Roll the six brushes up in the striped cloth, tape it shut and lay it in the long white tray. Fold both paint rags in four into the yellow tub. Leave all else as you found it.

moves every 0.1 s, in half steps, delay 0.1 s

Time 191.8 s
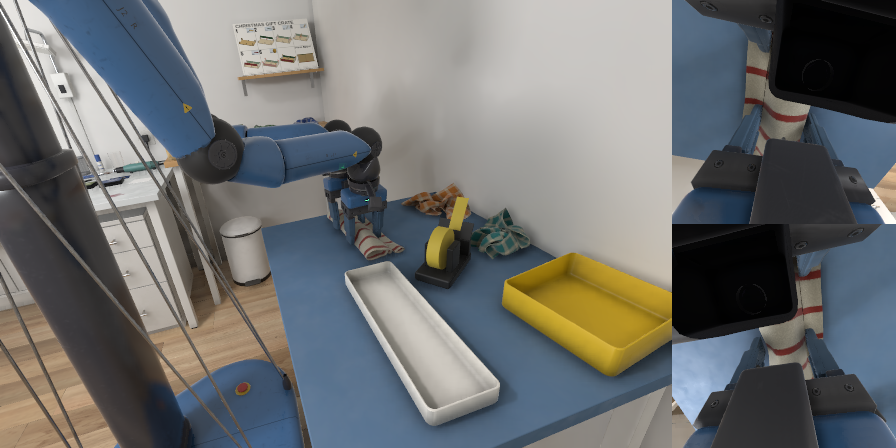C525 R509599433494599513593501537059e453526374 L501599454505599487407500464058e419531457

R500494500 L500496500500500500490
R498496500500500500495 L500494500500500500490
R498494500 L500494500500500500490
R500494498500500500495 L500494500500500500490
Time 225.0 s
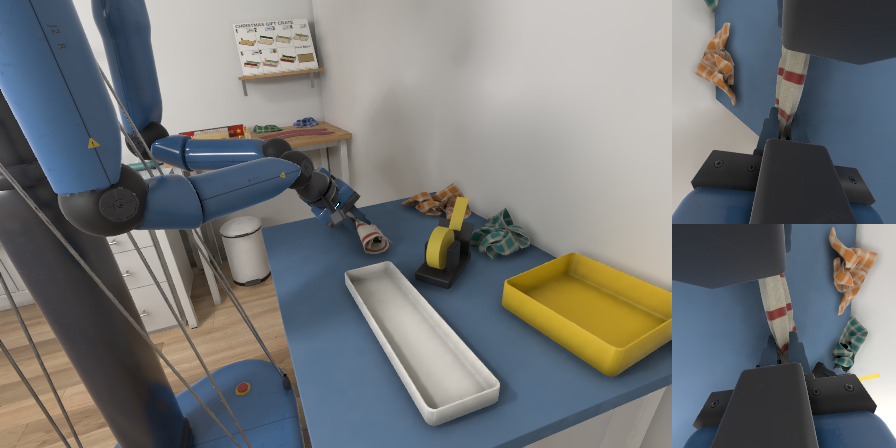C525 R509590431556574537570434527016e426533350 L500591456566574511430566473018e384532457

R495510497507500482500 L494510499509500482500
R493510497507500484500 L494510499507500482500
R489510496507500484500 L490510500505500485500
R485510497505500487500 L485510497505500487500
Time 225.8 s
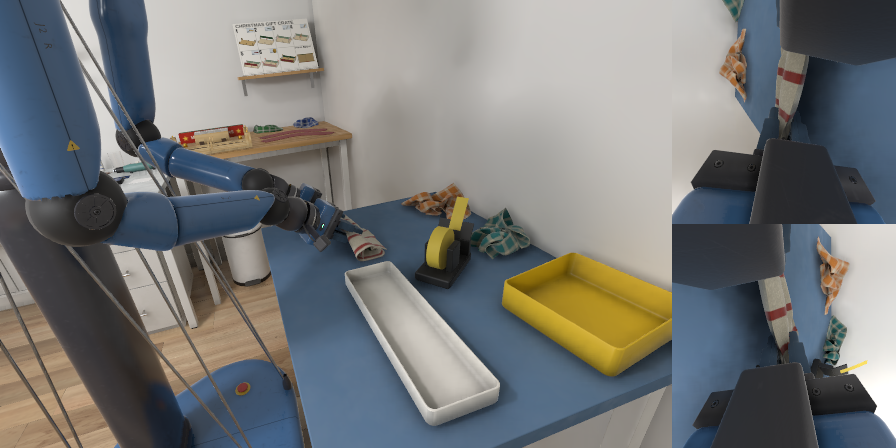C525 R505595430571556543552417521016e421533344 L495595454581556517448583480017e377530460

hold
hold
L500500500
R500500500500500500510 L500500500500500500510
R502500502 L502498500500500500509
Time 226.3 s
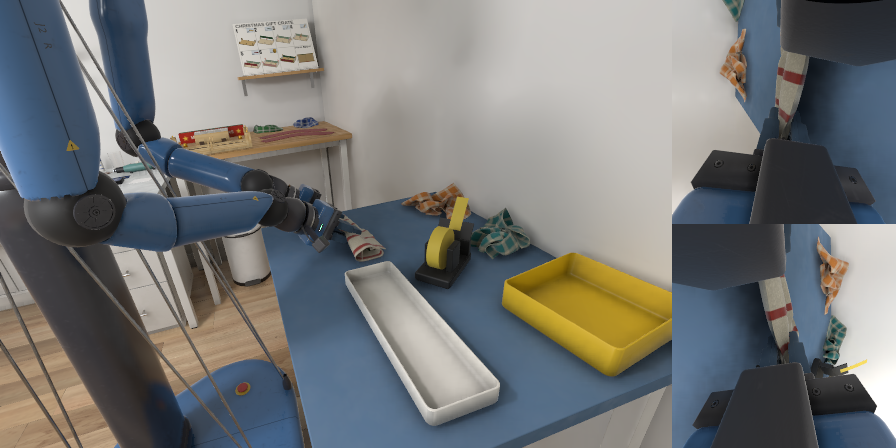C525 R504595430571556543552417520016e421532343 L495595454581555517448583480017e376530460

R502498502500500500518 L502498502500500500517
R504496501 L504496501
R504496501500500500503 L504496501500500500521
R504494501 L504494501
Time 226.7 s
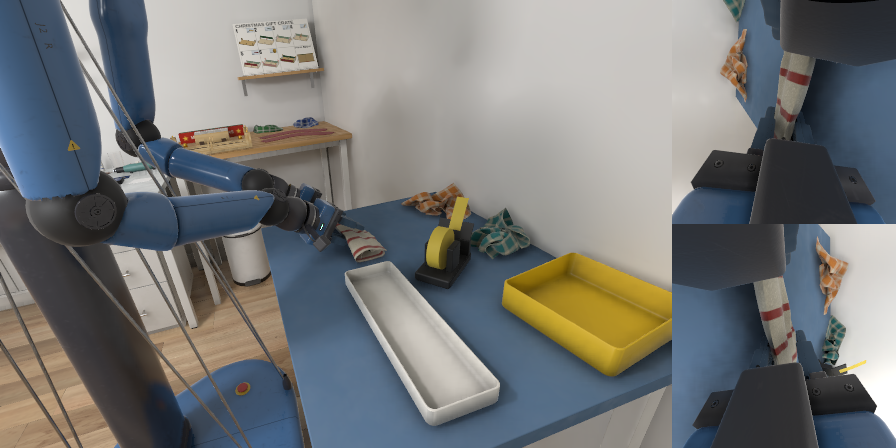C525 R505595430572555542552417520037e421533344 L496595455581555517448583479033e376530460

R504494501 L505494503
R502494502 L504494501
R502496502 L502496500
hold
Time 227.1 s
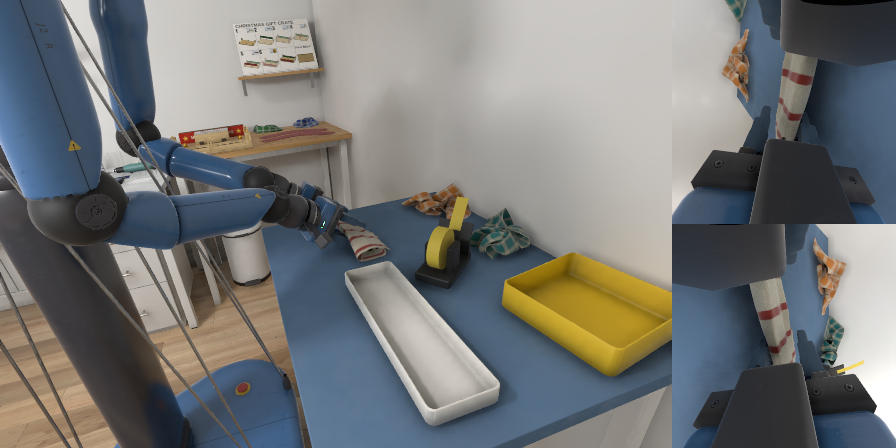C525 R506594431572555542552417521037e422533344 L497594455581556517448583480038e377530460

hold
hold
R493496497 L496496499
R489492494 L489492496
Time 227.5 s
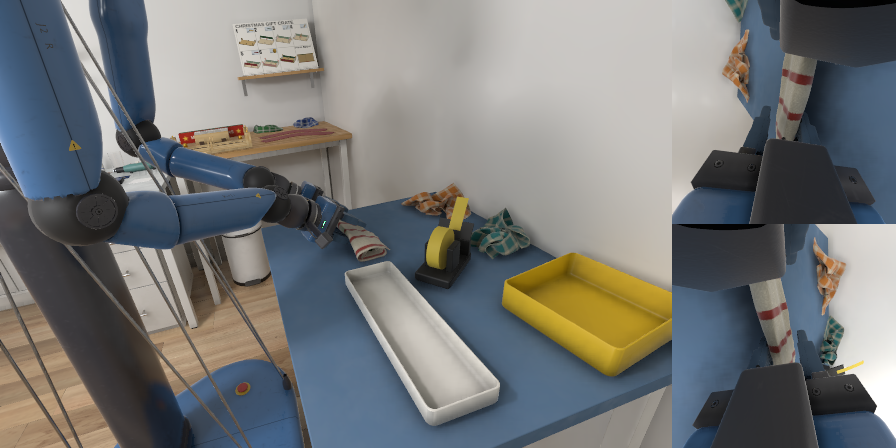C525 R506593431572555542552417520037e422533344 L497594455581556517448583480038e377530460

R487490495 L485490495
R485488495 L485488495
R480488494 L480488492
R476488491 L476490491
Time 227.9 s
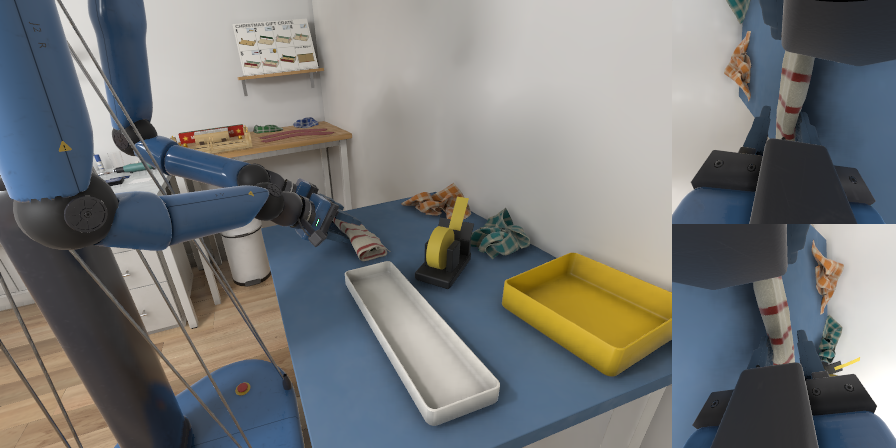C525 R503591429572555542552417521037e420532341 L493591454581555517448583480038e374529461

R476488493 L476488493
R480488492500500502509 L478488494500500502508
R487490495496500511500 L487490497496500509500
R493490497492500520519 L493492497492500520518
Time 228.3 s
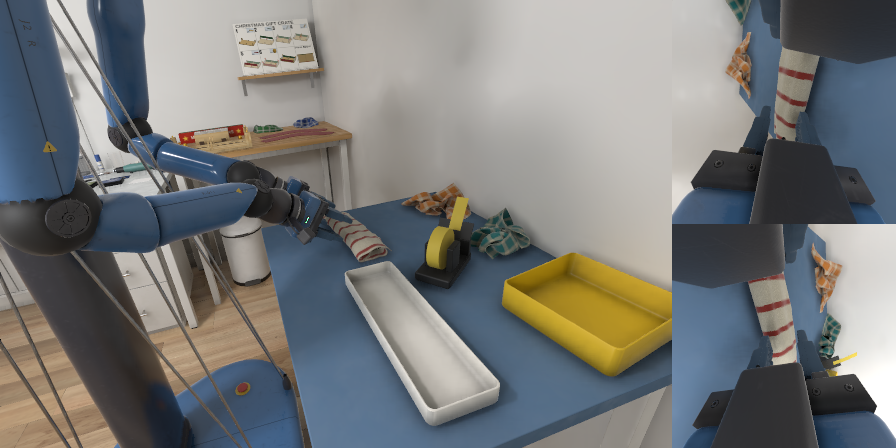C525 R498589428571557542554418521037e418532337 L488589452580557517446582479038e370528464

R498490500491500524500 L498490500491500526500
R500490502490500529513 L500490500489500527526
R503488504490500529500 L502490500490500529500
R503488504490500529510 L504488501490500529510
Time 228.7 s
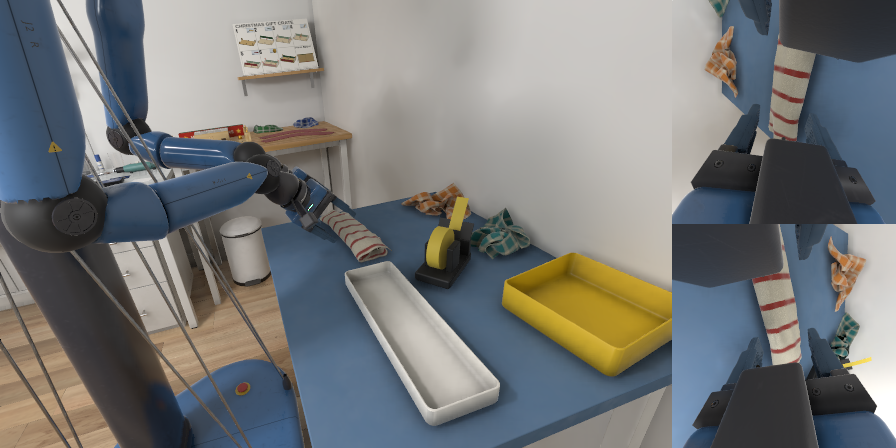C525 R497586428558573537568432526066e419532339 L488587452568572512432568473066e371528462

R507488505490500529500 L509486504488500529500
R511486506489500527500 L511486506489500527500
R509490504493500516500 L509490504495500515500
L502496502499500506500
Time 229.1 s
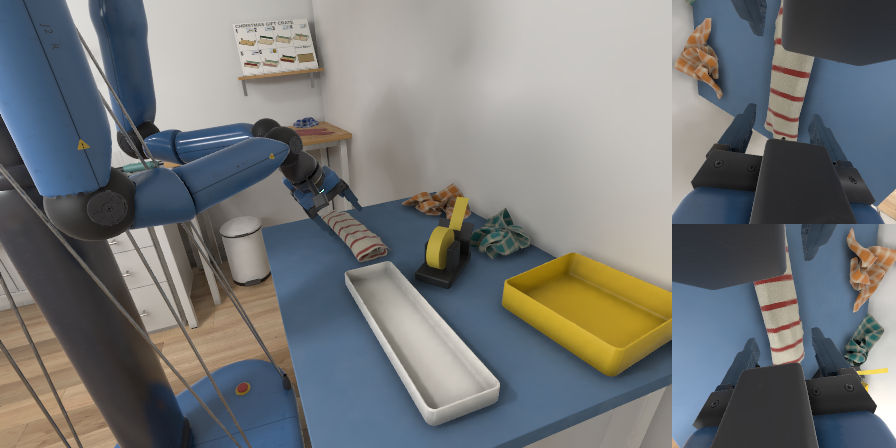C525 R499583429542585531580449531076e424533348 L490584453552585505420551469076e379531457

hold
R498498498500500500500
L500500500
R502500502500500502503 L502502502498500500503
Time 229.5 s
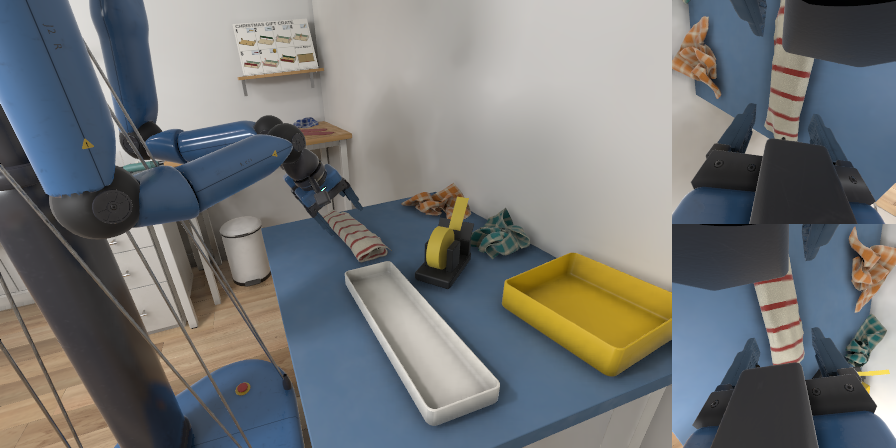C525 R499583429541586531581450532076e424533349 L490584453551586505419550469076e380531457

R509504502496500511500 L509502502494500511500
R513504503492500522505 L513504503492500522505
R515506505489500527500 L515504505491500526500
R515506503489500527504 L515506503489500527506
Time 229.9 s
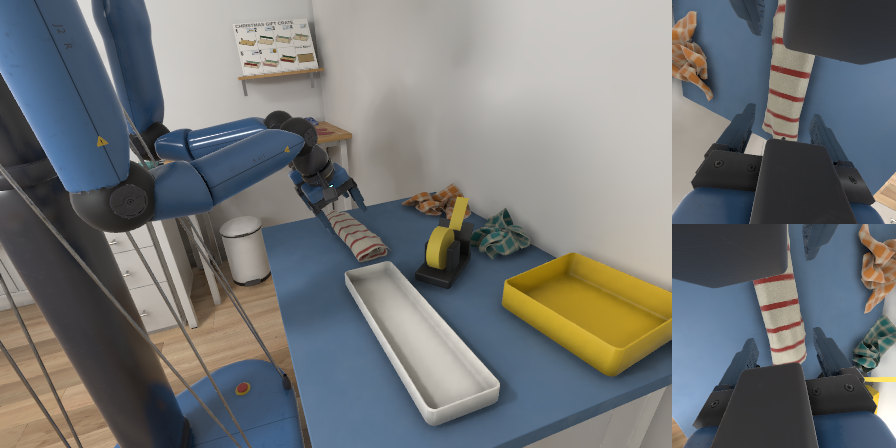C525 R501584429531591528586461533081e428533353 L492584453541591501414539467082e386532456

R513506503489500527500 L513506503489500527500
R511506502489500527500 L511508502491500526500
R511508502491500524500 L511508502491500526500
R511510502491500524500 L509508502491500524500
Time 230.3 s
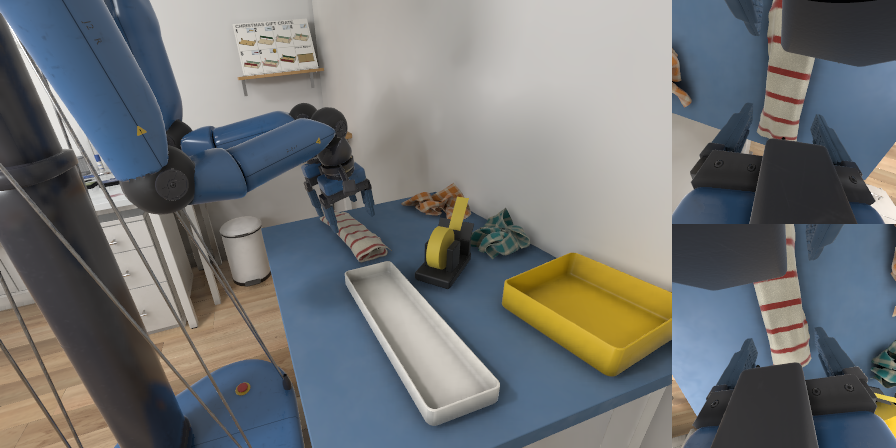C525 R504586430512597520592482536083e438531362 L494586454522597494408518464084e400533455

R511516502490500522500 L511516504492500522500
R511524504492500520503 L511526504492500520500
R509530502493500518500 L509528502493500518500
R504530501495500515500 L504528499495500515500
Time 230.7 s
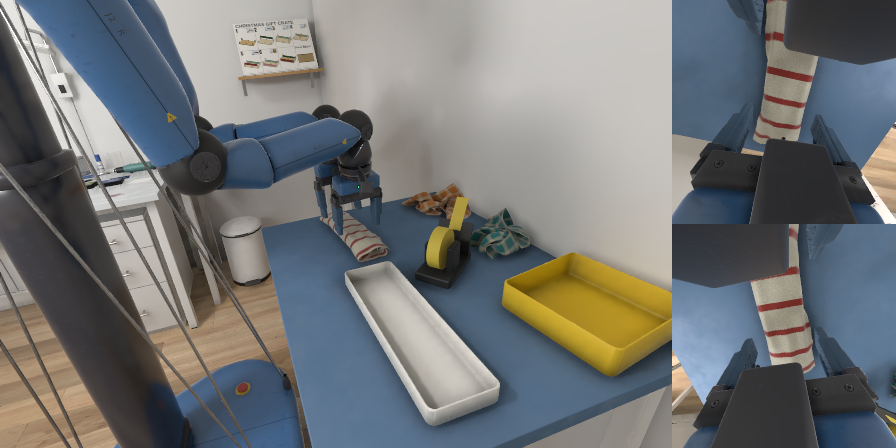C525 R506590431495599513593500536083e448528370 L497591455505599487407500464084e413532456

R500526500496500509500 L500528500496500509500
R500524500 L498526500
R500524500500500502500 L500522500500500502500
R498520498 L500520500
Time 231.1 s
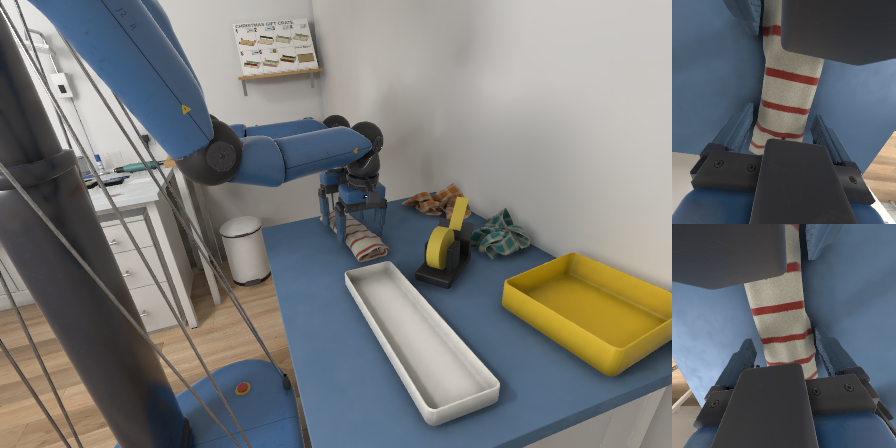C525 R506597431489599510593507537086e453526373 L497597455499599485407494464084e418531457

R500512500 L500512500
R500504500
hold
hold
R500498500500500500484 L500500500500500500486
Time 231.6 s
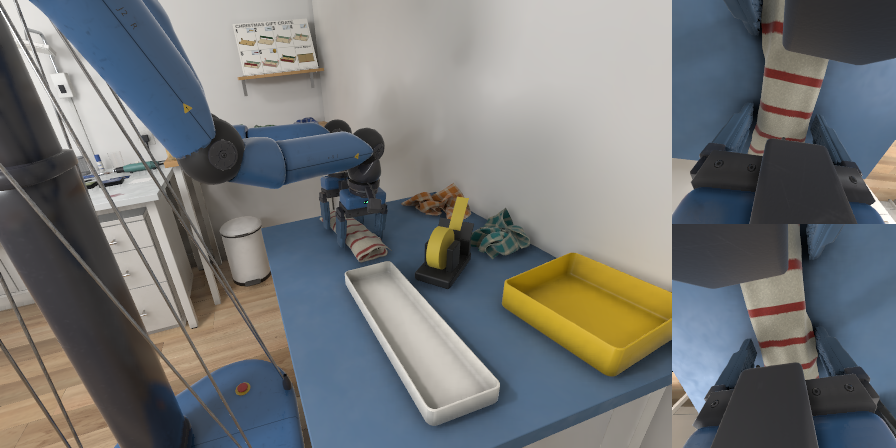C525 R506599431488599511593507537086e453526374 L497599455499599485407493464084e419531457

L500500500
R500500500
hold
R500500500500500500490 L500500500500500500490
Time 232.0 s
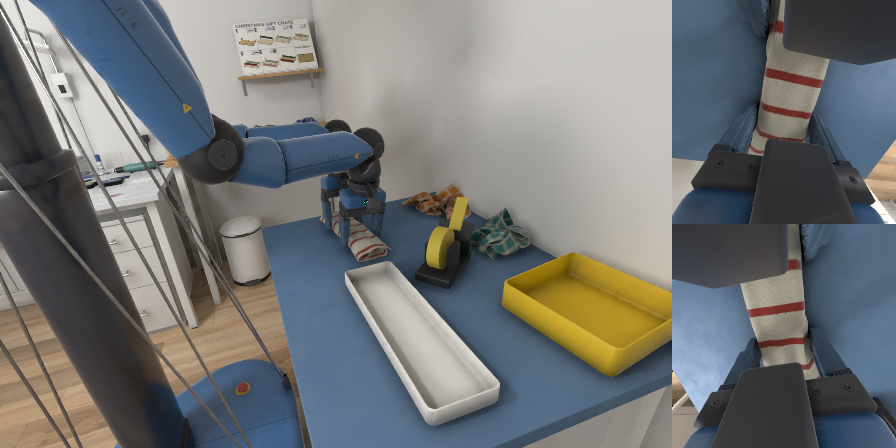C525 R507599431488599511593507536070e453526374 L497599455499599485407493464070e419531457

R500498500500500500490 L498500500500500500490
R500498500500500500495 L500498500500500500496
hold
L500500500500500500495
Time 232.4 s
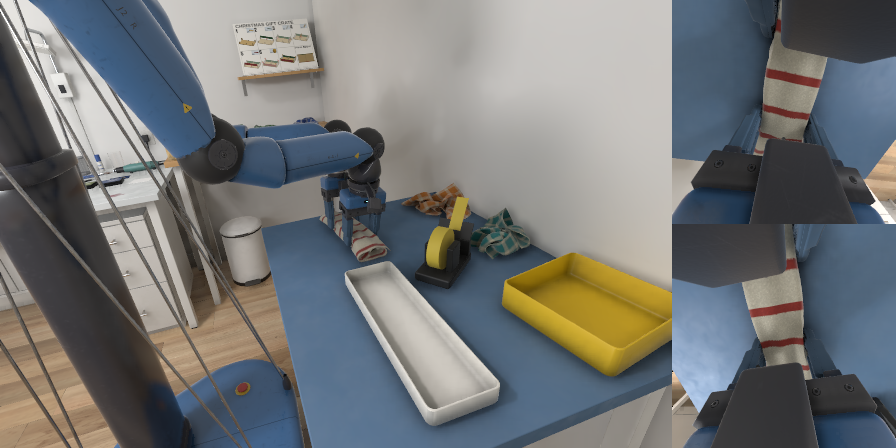C525 R507599431488599511593507536055e453526374 L497599455499599485407493464060e419531457

hold
hold
hold
R500500500500500500490 L500498498500500500490
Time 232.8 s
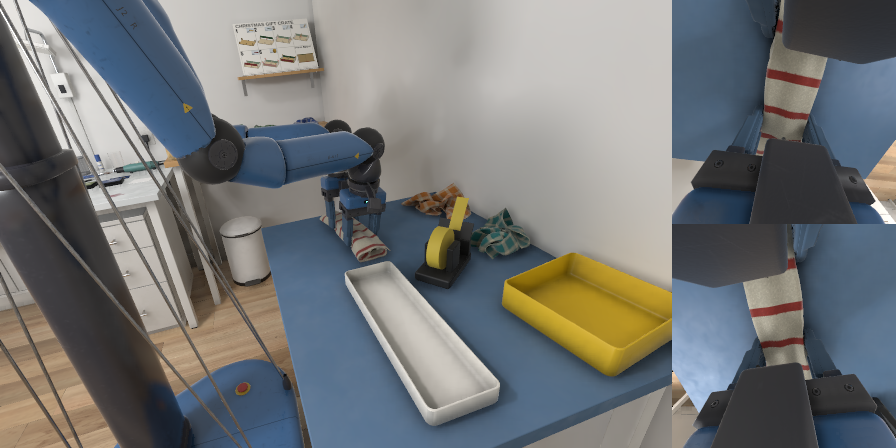C525 R507599431488599511593507536055e453526374 L497599455499599485407493464055e419531457

hold
R500498500500500500490 L500498500500500500492
R500496500
R498496500500500500490 L500498500500500500494
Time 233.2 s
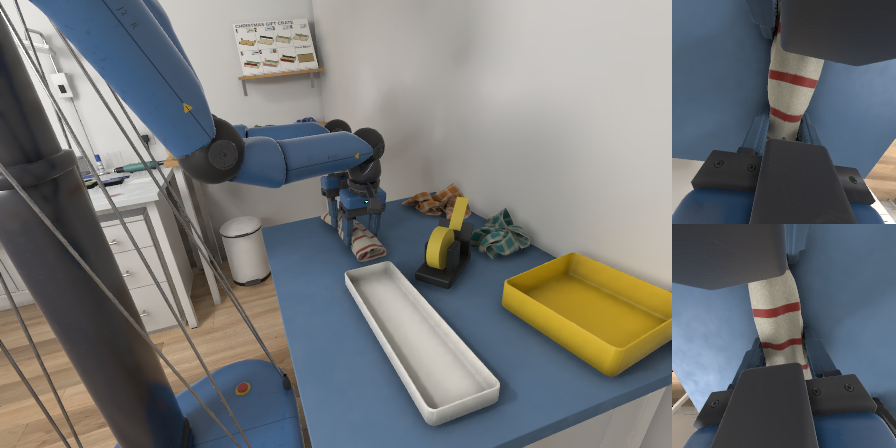C525 R507599431488599511593507536050e453526374 L497599455499599485407493464039e419531457

R498496500500500500490 L500496500
R500496500500500500490 L496498501500500500493
R500496498 L496498499
R500502498500500500493 L500500500500500500494
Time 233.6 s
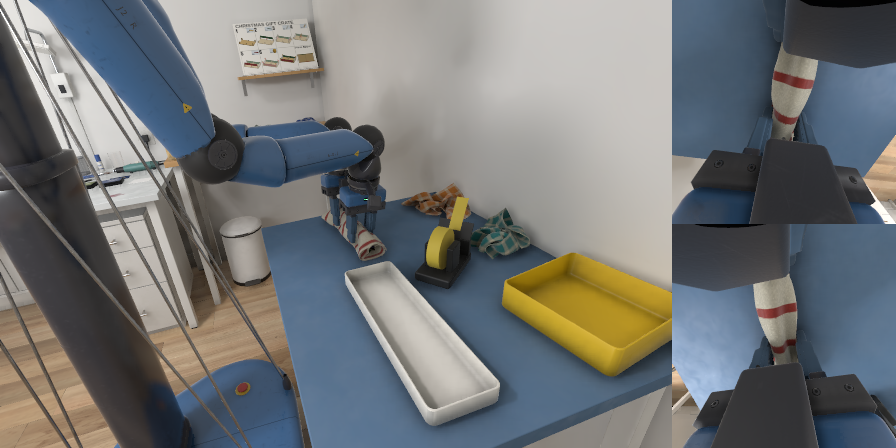C525 R507597431488599511593507537031e453526374 L497598455499599485407493464031e419531457

R500498500 L502496502
R500498500500500500495 L502496502498500500494
R500494500 L500494500
R500492500500500500493 L500492498500500500494
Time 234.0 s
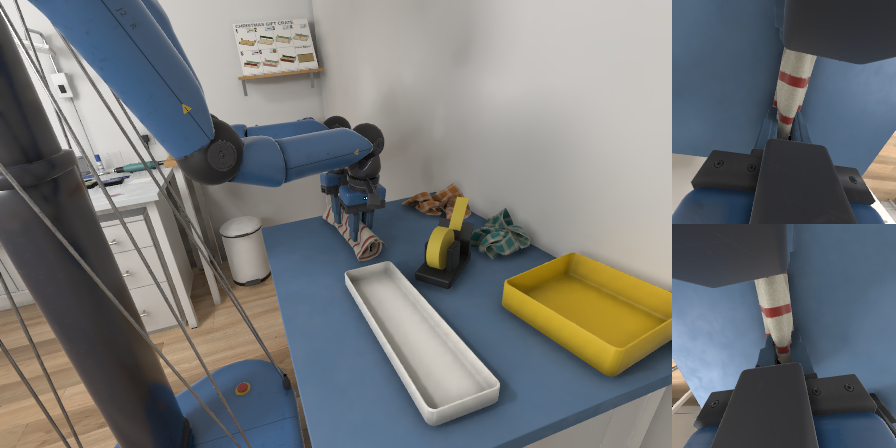C525 R507597431488599511593507537021e453526373 L497597455499599484407493464021e419531457

R498492498 L498492498
R498492498500500500490 L500492500500500500490
R500494500 L500494500
R507492503500500498491 L507492503502500498492
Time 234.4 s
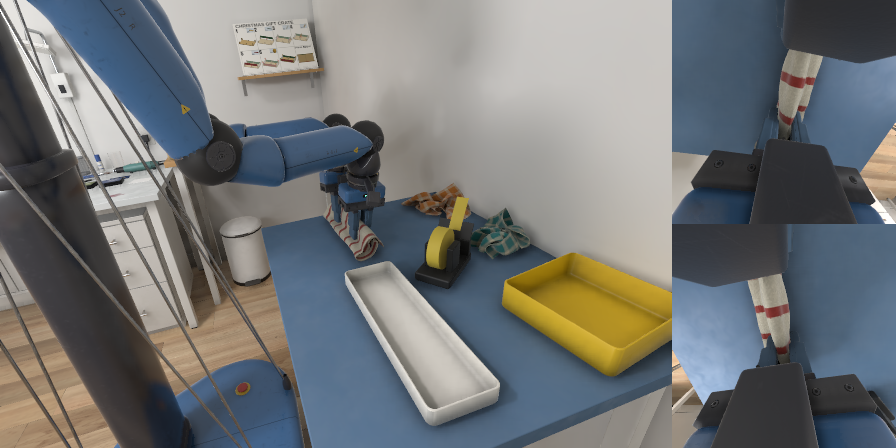C525 R506595430488599510593508537017e453526373 L496596455498599484407492464017e418531457

R502496502 L504496501500500500500
R500496500 L502496500
hold
hold
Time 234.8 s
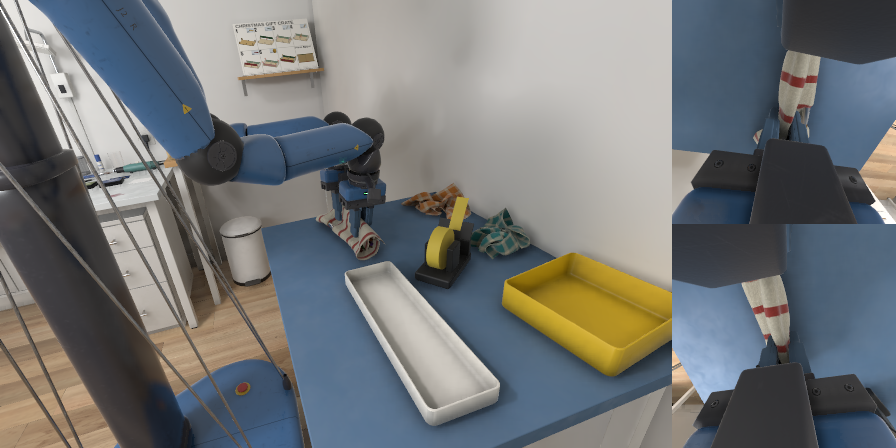C525 R507594431489599510593507536017e453526373 L497594455498599484407493464017e419531457

hold
R498498500 L500498500
hold
L500498500
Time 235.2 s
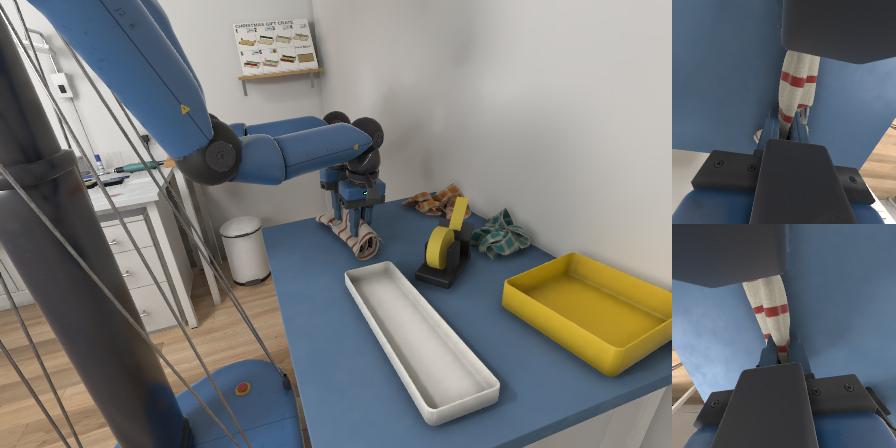C525 R507594431489599510593507536017e453526373 L497594455498599484407493464017e419531457

R498498500 L500496500
hold
hold
R500498500
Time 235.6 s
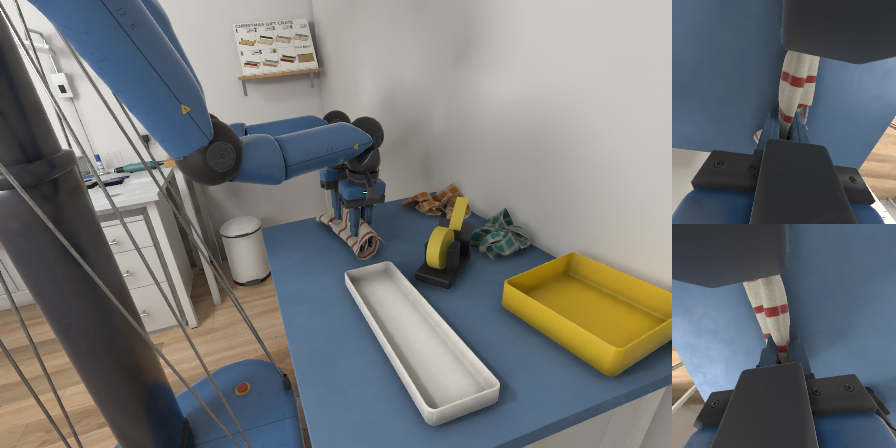C525 R506594431489599510593507536017e453526373 L497594455498599484407493464017e419531457

hold
hold
hold
hold
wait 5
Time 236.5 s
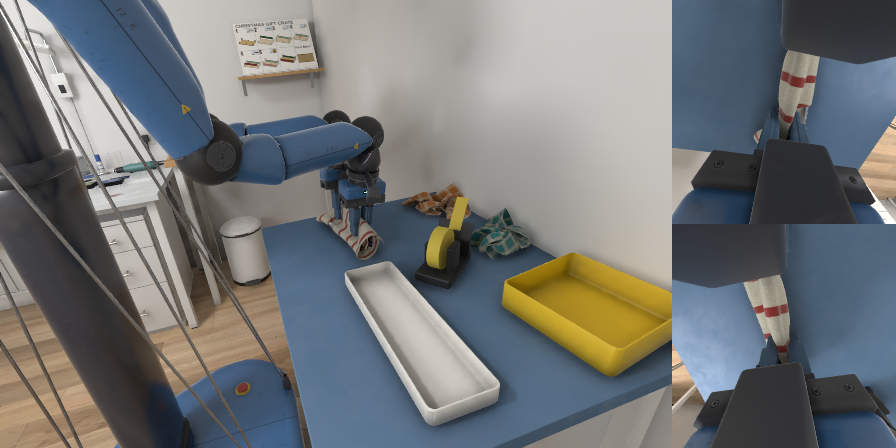C525 R507593431488599510593507536017e453526373 L497594455498599484407493464017e419531457

hold
hold
hold
hold
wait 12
